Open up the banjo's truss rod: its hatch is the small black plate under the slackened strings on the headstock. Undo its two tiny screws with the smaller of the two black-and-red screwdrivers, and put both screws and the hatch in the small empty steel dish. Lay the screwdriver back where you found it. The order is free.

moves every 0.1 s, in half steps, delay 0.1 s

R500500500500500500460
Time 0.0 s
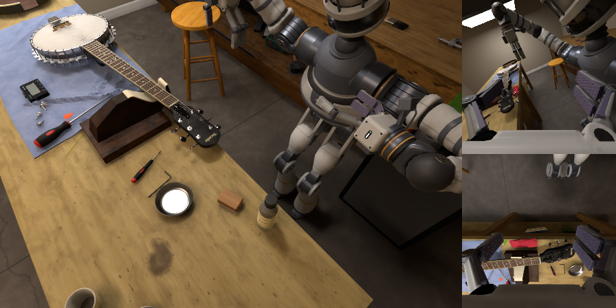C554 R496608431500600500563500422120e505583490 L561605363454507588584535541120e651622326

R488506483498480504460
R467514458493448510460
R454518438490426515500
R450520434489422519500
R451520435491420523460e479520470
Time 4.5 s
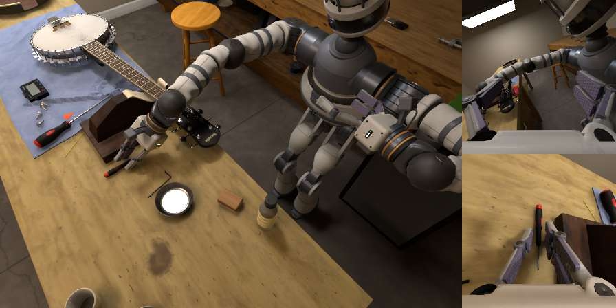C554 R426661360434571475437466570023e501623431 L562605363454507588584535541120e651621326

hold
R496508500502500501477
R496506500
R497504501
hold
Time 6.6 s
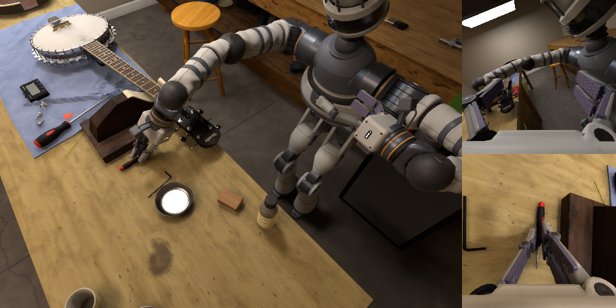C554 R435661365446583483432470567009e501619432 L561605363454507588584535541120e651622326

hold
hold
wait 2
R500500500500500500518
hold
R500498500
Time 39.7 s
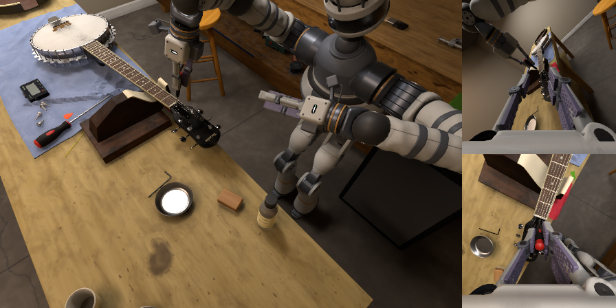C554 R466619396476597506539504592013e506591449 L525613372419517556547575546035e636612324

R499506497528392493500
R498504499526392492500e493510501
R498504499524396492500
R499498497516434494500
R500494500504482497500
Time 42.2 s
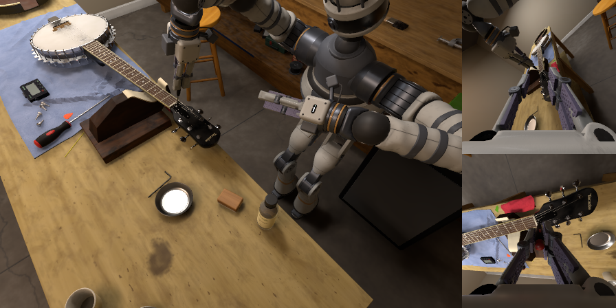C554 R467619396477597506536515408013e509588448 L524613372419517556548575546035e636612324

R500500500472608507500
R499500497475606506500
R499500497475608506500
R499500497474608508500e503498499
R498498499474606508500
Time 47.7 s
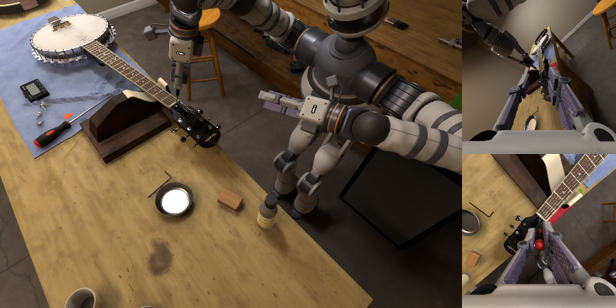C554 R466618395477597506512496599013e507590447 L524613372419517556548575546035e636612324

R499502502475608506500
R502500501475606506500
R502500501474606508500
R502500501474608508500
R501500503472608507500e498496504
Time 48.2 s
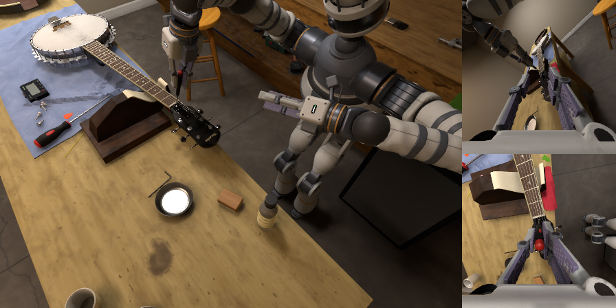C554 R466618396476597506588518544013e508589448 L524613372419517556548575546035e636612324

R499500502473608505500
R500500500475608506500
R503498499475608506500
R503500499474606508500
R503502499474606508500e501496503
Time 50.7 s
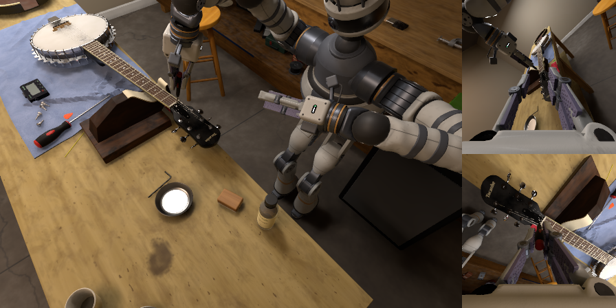C554 R466619395477597506404476515013e514584446 L524613372419517556548575546035e636612324

R498506499520418494500
R498506499526398492500
R499506502526392492500e485508508
R499506502526390492500
R497506501527390491500
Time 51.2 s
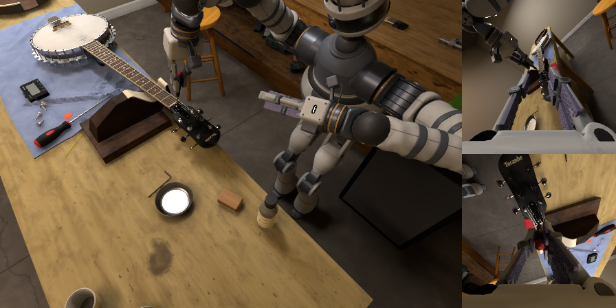C554 R467619395476597506412481457013e512585447 L525613372419517556548575546035e636612324

R497504501527392491500
R497506501526392492500
R497506501526392492500
R497506501526392492500e486508502
R497504501526392492500
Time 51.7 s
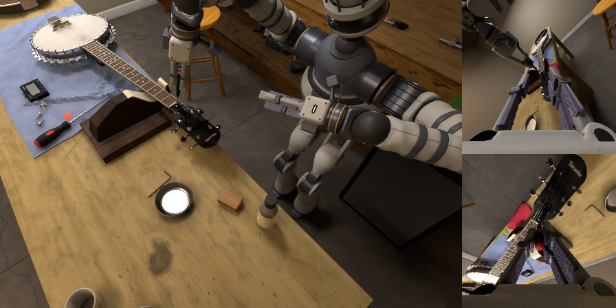C554 R467619396476597506498505400013e511586448 L525613372419517556547575546035e636612324

R497504501526392492500
R499506502528390493500
R498506499528392493500
R496504498528392491500e490516493
R496504498528392491500
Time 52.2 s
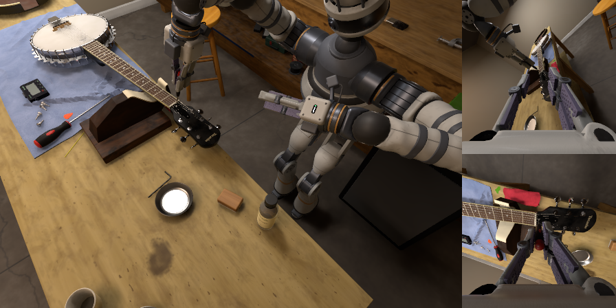C554 R466619396476597506581523446013e509587449 L525613372419517556547575546035e636612324

R497504501526392492500
R497504501526392492500
R497504501526392492500
R498504499528392493500
R500506500527392495500e491508500
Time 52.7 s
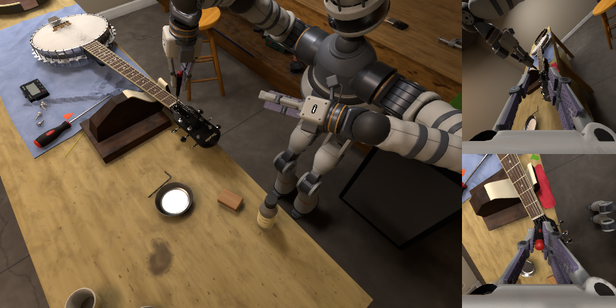C554 R466619396477597506588519543013e507589448 L525613372419517556547575546035e636612324

R498504499528392493500
R497504501526392492500
R498504499526392492500
R501504498528392493500
R500504500528390493500
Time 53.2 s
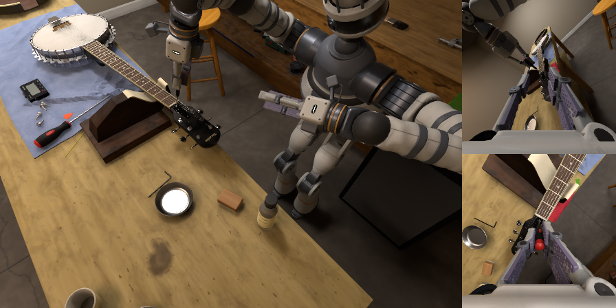C554 R466619396477597505514498599013e506590448 L525613372419517556548575546035e636612324

R500504500528390493500e490508502
R498504499526398492500
R500498500516434494500
R503494499505482498500
R502494501490538502500
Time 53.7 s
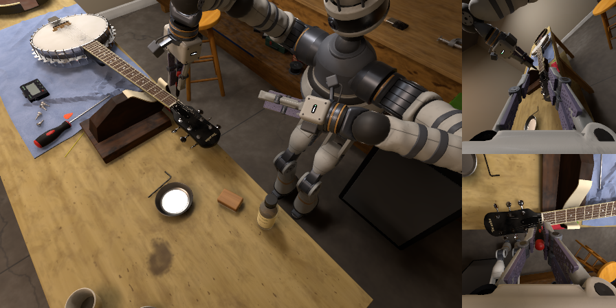C554 R466619395477597506434480572013e506591447 L524613372419517556547575546035e636612324

R500496500480582506500
R497498501475602506500
R500500500475606506500
R502500501474608508500e498498499
R501500503474606508500
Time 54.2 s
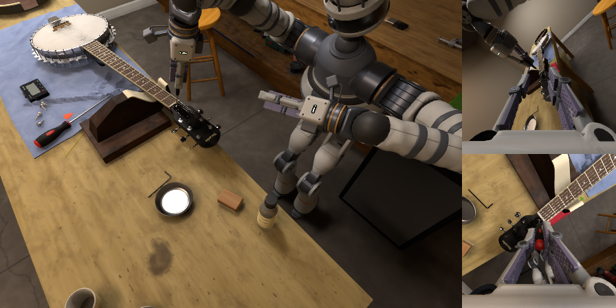C554 R466618396477597506495493600013e507590447 L524613372419517556548575546035e636612324

R499502502475606506500
R500500500475606506500
R501500498475608506500
R502500501474608508500
R501500503474606508500e498496504
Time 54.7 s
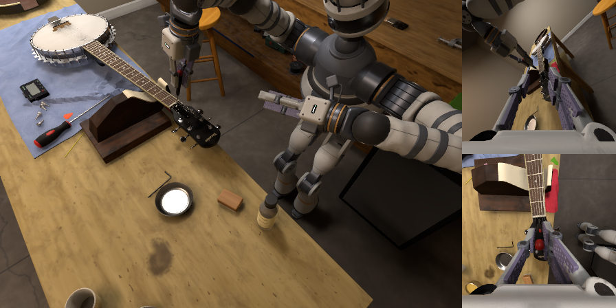C554 R466618396477597506580515558013e508589447 L524613372419517556548575546035e636612324

R500500500475606506500
R500502500475606506500
R502502501474608508500
R502500501472608507500
R500498500473606505500e500502500
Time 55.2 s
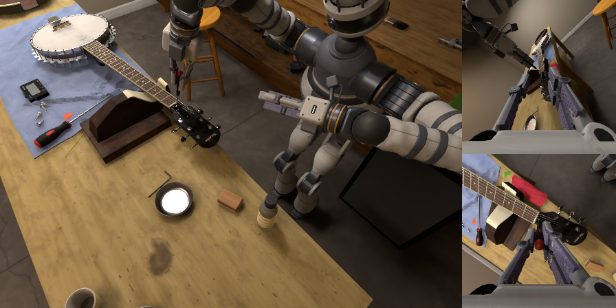C554 R467618396477597507593524473013e509588448 L524613372419517556548575546035e636612324

R499500497475606506500
R500502500475606506500
R502500501474608508500
R502500501474608508500
R501500498474608508500
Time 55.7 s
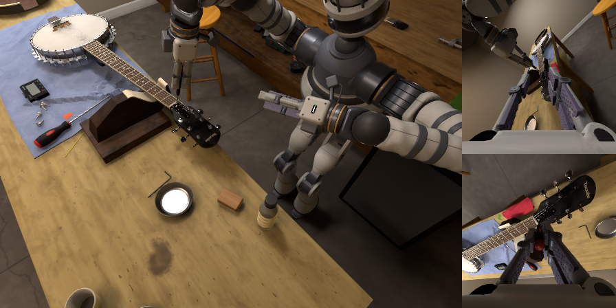C554 R467618396477597506517510402013e510587448 L524613372419517556548575546035e636612324

R501500498474606508500
R500500500472608507500e502498501
R498498499473606505500
R498500499475606506500
R501498498474608508500
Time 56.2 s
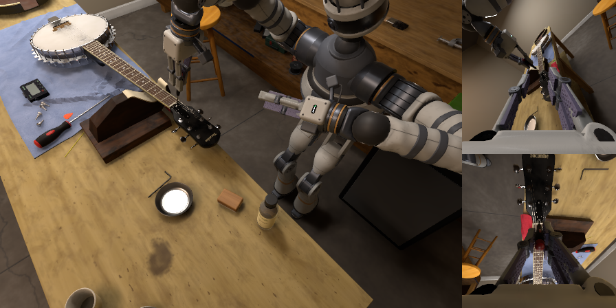C554 R467618396477597506428487432013e512586447 L524613372419517556548575546035e636612324

R500500500474606508500
R498500499477598507500e503498499
R498500499485564504500
R500500500495524502500
hold
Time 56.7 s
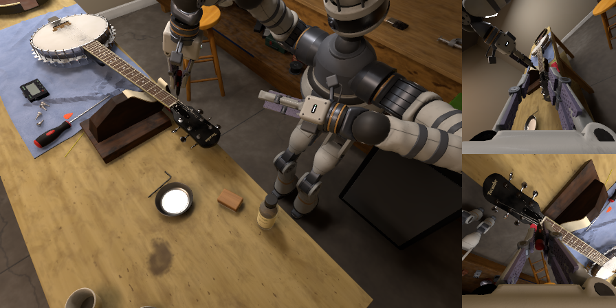C554 R466618395477597506404476514013e513585446 L524613372419517556547575546035e637612324

R500500500500500500500
hold
R498502499
R498504499
R498508499
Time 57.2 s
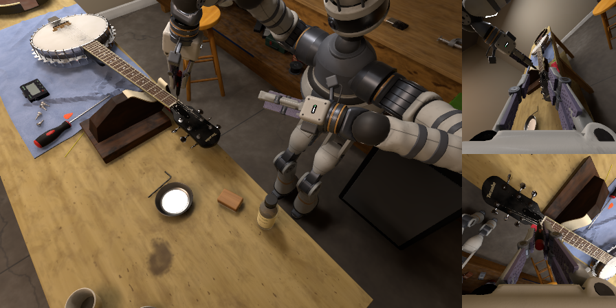C554 R466618395477597506404476515013e513585446 L524613372419517556548575546035e636612324

R499508502500494500500
R501506503510458498500
R499506502520416494500
R497504501527396491500
R497504501527392491500
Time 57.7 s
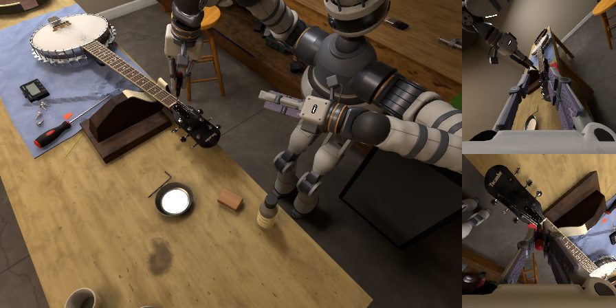C554 R467619395476597506404477485013e513584448 L525613372419517556548575546035e636612324

R499504502526392492500e487508505
R499506502528390493500
R498504504526392492500
R498504504526392492500
R498504504526392492500
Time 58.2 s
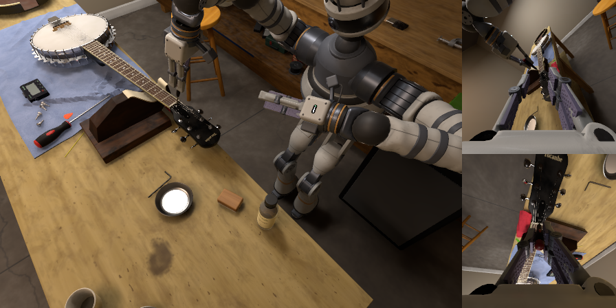C554 R467619396476597506460496408013e511586448 L525613372419517556548575546035e636612324

R497504501528392493500e489512499
R497504501528392493500
R497504501528390491500
R496504503526392492500
R497504501528390493500
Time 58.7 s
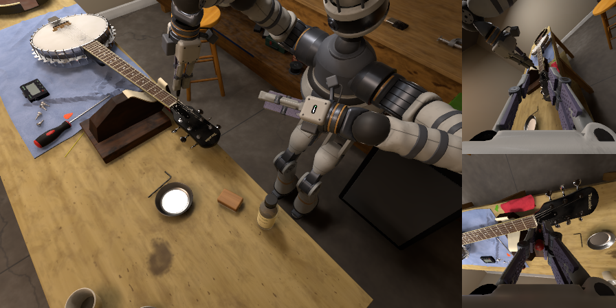C554 R466619396476597506554518418013e509587449 L525613372419517556548575546035e636612324

R497504501528392493500
R497504501528392493500e490510497
R497504501528390493500
R498504499528392493500
R498504499528392493500
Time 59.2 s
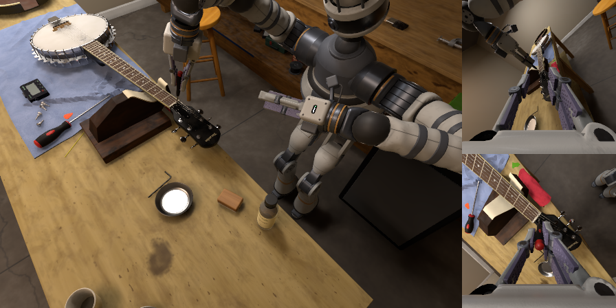C554 R466619396476597506597523505013e507589449 L524613372419517556548575546035e636612324

R498504499528392493500
R497504501526392492500e490508497
R497504501526392492500
R498504499526392492500
R499504497528392493500
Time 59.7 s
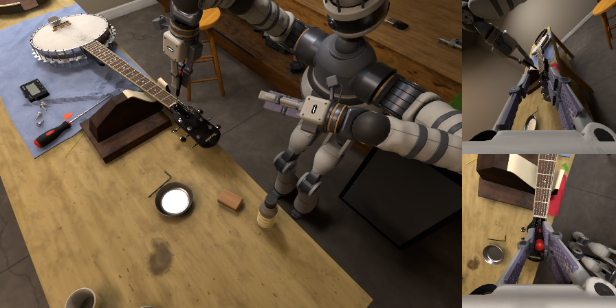C554 R466619396476597506549507587013e506590448 L524613372419517556548575546035e636612324

R499504497528392493500
R498504499526392492500e493508497
R500504500526390492500
R500504500525398494500
R498498499516436494500
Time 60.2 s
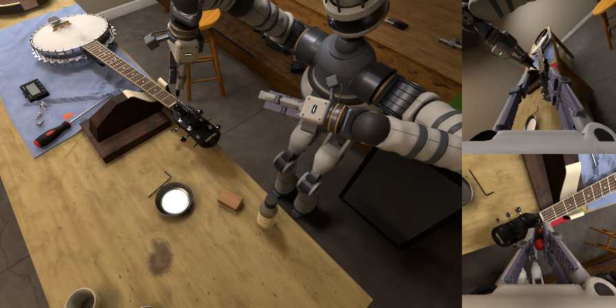C554 R466619395477597506463486592013e506591448 L525613372419517556548575546035e636612324

R501494498505482498500
R500492500490538502500
R502496501480582506500
R499498502475602506500e500498500
R499500502475606506500
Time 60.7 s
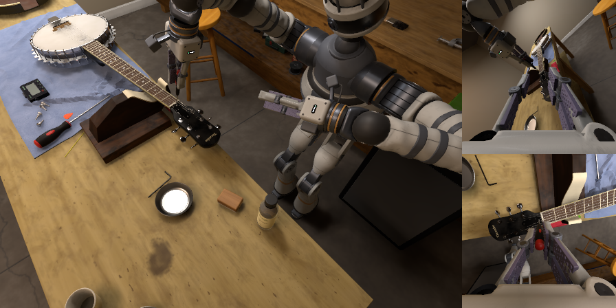C554 R466618395477597506448483584013e507590447 L524613372419517556547575546035e636612324

R499500502475606506500
R501500503474608508500
R502500501474608508500e499498502
R498500499475608506500
R500502500475606506500
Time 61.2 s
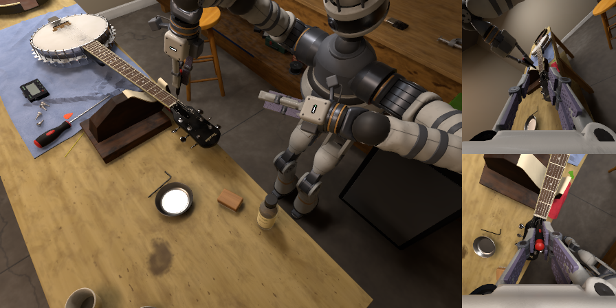C554 R466618396476597506541505591013e507589448 L524613372419517556547575546035e636612324

R502500501474608508500
R501500503474608508500
R499500502473608505500e499500502
R500502500473606505500
R502502501475606506500
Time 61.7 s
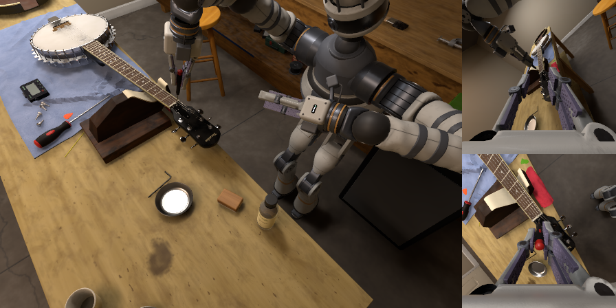C554 R466618396477597506597523503013e508589447 L524613372419517556548575546035e636612324

R502500501475606506500
R503500499474608508500
R503500499474608508500e502498501
R501500498475606506500
R500500500473608505500
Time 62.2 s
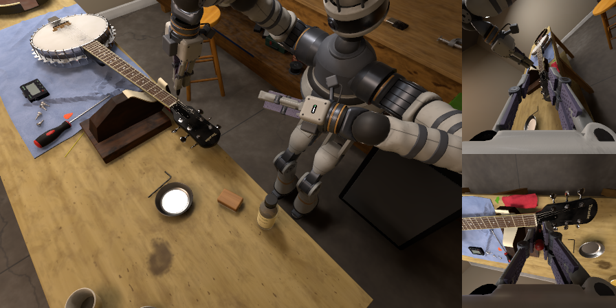C554 R467618396476597506561520423013e509587448 L524613372419517556548575546035e636612324

R501500498474608508500
R501500498474608508500
R501500498474608508500
R500500500472608507500e501496503
R501500498474606508500
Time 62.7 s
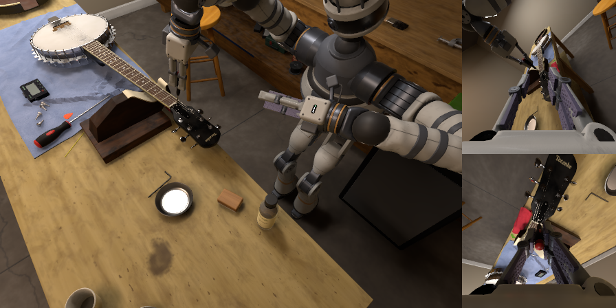C554 R467618395477597506459496409013e512586447 L524613372419517556548575546035e636612324

R498500499475606506500
R498498499475606506500
R498500499474606508500
R500500500476600508500e502496501
R498498499485564504500
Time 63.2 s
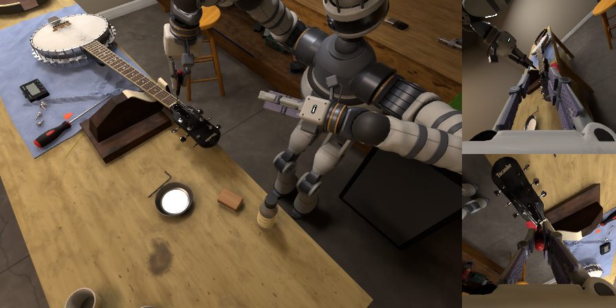C554 R467618395477597506405479477013e513585446 L524613372419517556548575546035e636612324

R500500500493524501500
hold
hold
R499502502
R497506501
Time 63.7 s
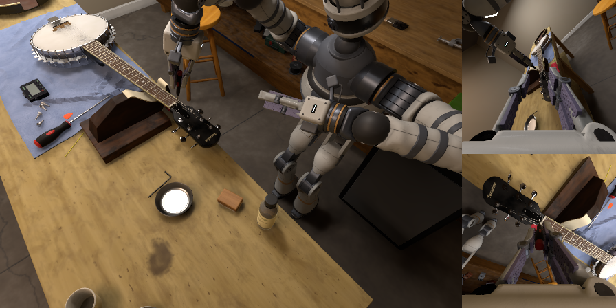C554 R467618395476597506404476516013e513585446 L524613372419517556548575546035e636612324

R497508501
R498508499503494499500
R497504501511458496500
R500504500520418494500
R499504502526396492500
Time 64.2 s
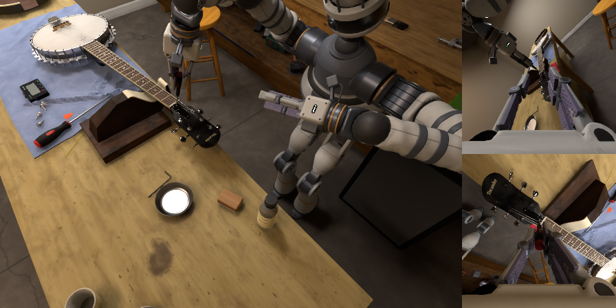C554 R467619395477597506403476503013e513585447 L525613372419517556547575546035e636612324

R499504502526390492500
R499504502526392492500
R499504502526392492500e486508507
R499504502526392492500
R497504501527392491500
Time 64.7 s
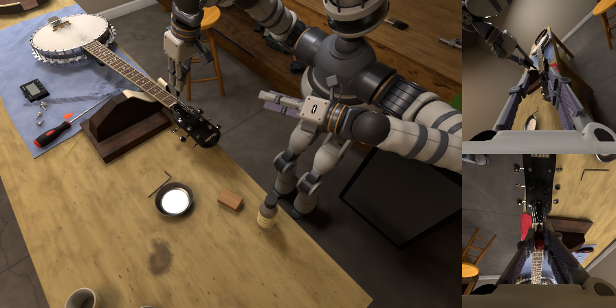C554 R467619396476597506436489424013e511586448 L525613372419517556548575546035e636612324

R496504503526392492500
R497504501528390493500
R497504501528390493500
R497504501528392493500e489510499
R497504501528392493500
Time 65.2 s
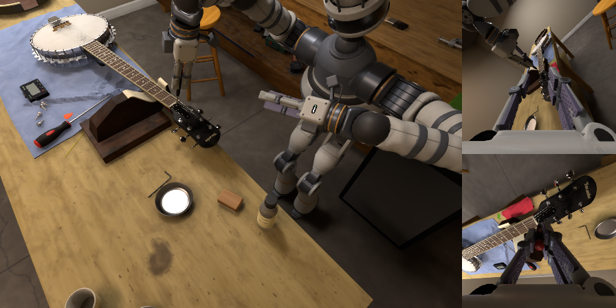C554 R466619396476597506537514408013e509587448 L525613372419517556548575546035e636612324

R496504503526390492500
R497504501526392492500
R497502501526398492500
R498498499518436495500
R501494498507482499500
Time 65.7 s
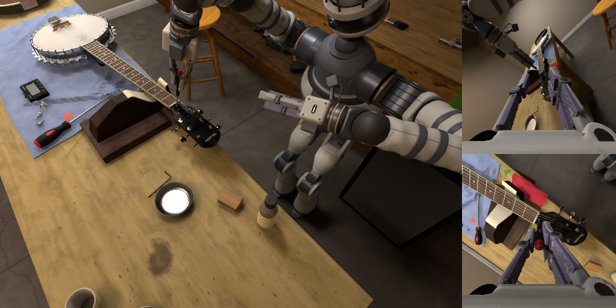C554 R466619396477597505596524483013e508588449 L524613372419517556548575546035e636612324

R503492499492538503500
R502496501480582506500e499498502
R502500501474602508500
R500502500475606506500
R503500499475606506500
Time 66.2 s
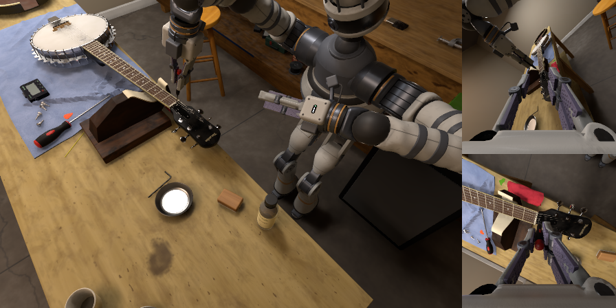C554 R466618396476597506581523446013e509588448 L524613372419517556548575546035e636612324

R503500499475606506500
R503500499474608508500e501496503
R501500498474608508500
R500502500474608508500
R498502499473606505500
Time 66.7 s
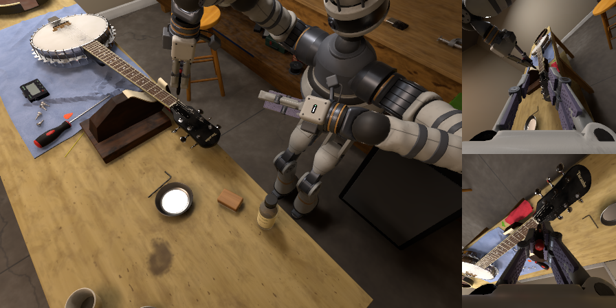C554 R467617396476597506497506400013e510587447 L524613372419517556547575546035e637612324

R498498499473606505500
R501498498474608508500
R500500500474606508500e504496502
R500500500474606508500
R498500499475608506500
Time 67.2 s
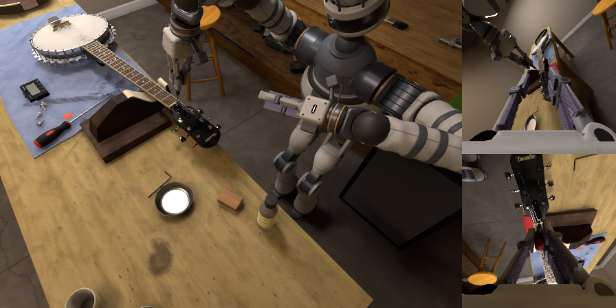C554 R467618395477597506416483448013e512586447 L524613372419517556548575546035e636612324

R499498497477600507500
R501500498484564506500
R502500501494524504500
R499500502498504499500
hold
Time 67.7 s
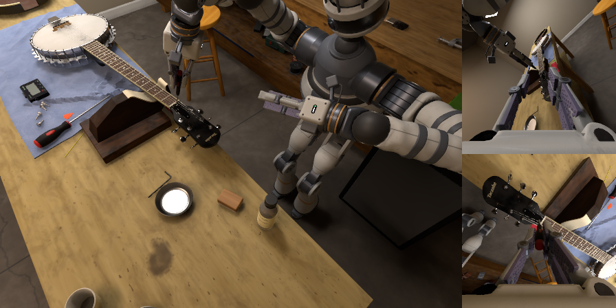C554 R467618395476597506404476515013e514585446 L524613372419517556548575546035e636612324

hold
R498502499
R498506499
R497508501
R500508500502494501500
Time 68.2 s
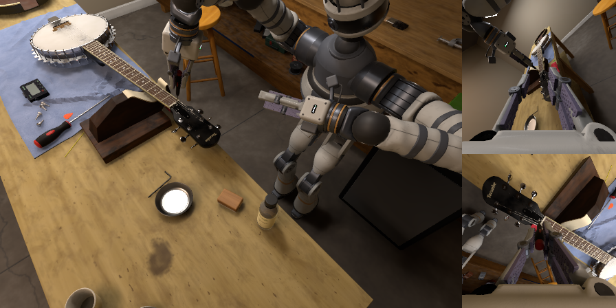C554 R466618395477597506404476515013e513585446 L524613372419517556548575546035e636612324

R499506502510458498500e489502508
R499506502520418494500
R499506502526396492500
R499506502526392492500
R499506502528392493500
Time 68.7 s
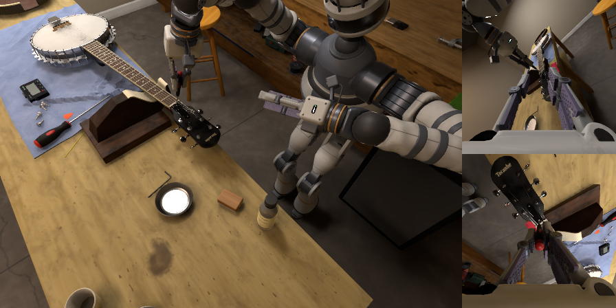C554 R467619395476597506408480466013e512585447 L525613372419517556547575546035e636612324

R497504501528392491500e487514500
R496504503527392491500
R497504501527392491500
R499504502526392492500
R499506502528392493500
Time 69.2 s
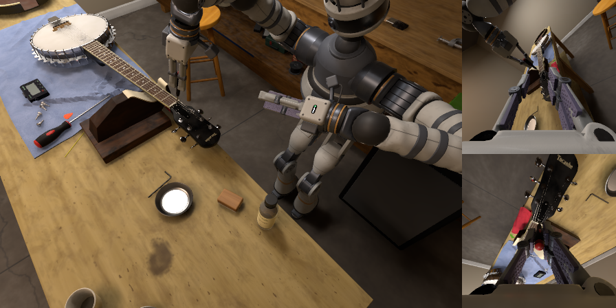C554 R467619396477597506479501402013e510587448 L524613372419517556548575546035e636612324

R496504503526392492500
R496504503526392492500
R497504501528392493500e489512499
R497504501528392493500
R497504501528392493500
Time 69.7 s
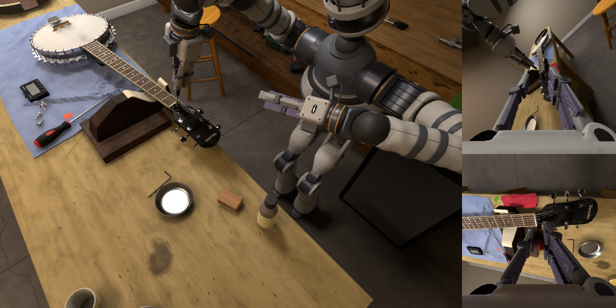C554 R466619396476597506569521431013e508588449 L525613372419517556547575546035e636612324

R497504501526392492500
R498504499528392493500
R497504501528390493500
R496504498528392493500
R496504498528392493500e493514497
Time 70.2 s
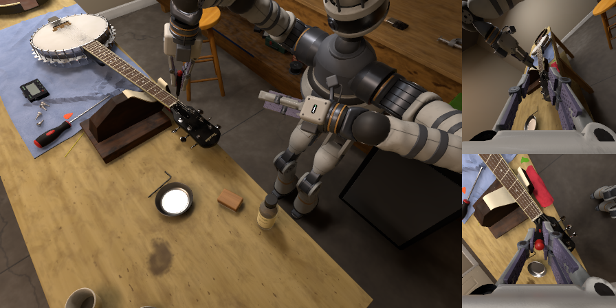C554 R466618396477597506596522514013e507589448 L524613372419517556548575546035e636612324

R496504498528390493500
R498504499526392492500
R498504499526390492500
R501504498527392495500
R501504498527392495500
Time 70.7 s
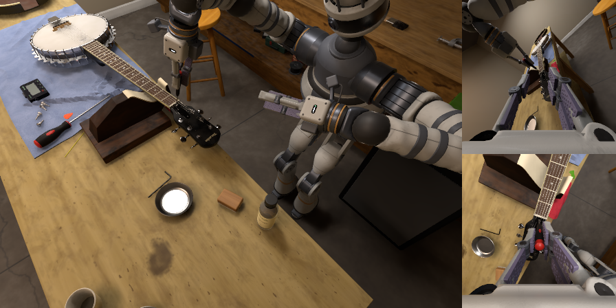C554 R466618396477597506531502595013e506591447 L525613372419517556547575546035e636612324

R498504499526390492500
R498504499526392492500e492508498
R500502500525400494500
R500498500515436496500
R502492501505474498500
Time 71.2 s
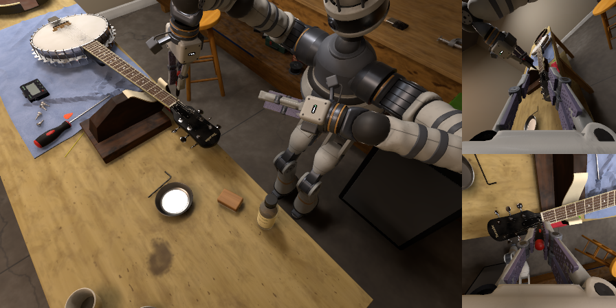C554 R466619395476597506440480578013e506591447 L524613372419517556548575546035e636612324

hold
hold
hold
hold
R498498499490544502500
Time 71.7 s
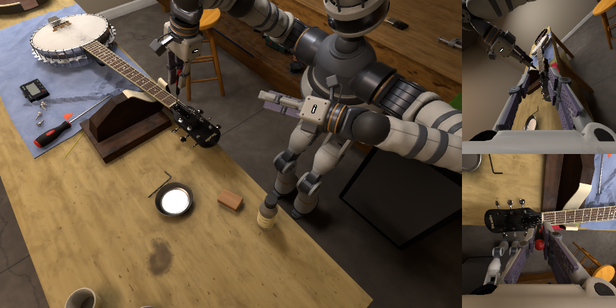C554 R467617395476597506432479570013e506591447 L524613372419517556548575546035e636612324

R499496497480586504500
R500496500475604506500
R502498501474606508500e498498499
R503498499474606508500
R504500495475606506500
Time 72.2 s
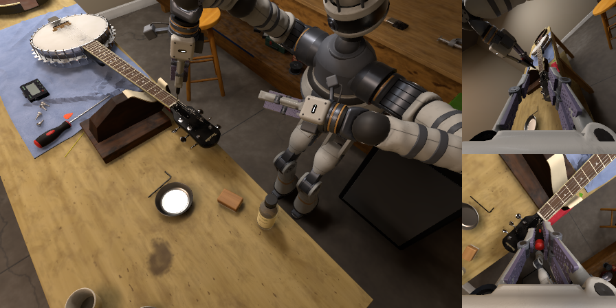C554 R467617395477597506503495600013e507590446 L524613372419517556548575546035e636612324

R507500495475606506500
R508502493475608506500
R508502493475608506500e504500495
R509502491475608506500e503502499
R511504492475606506500e502498501
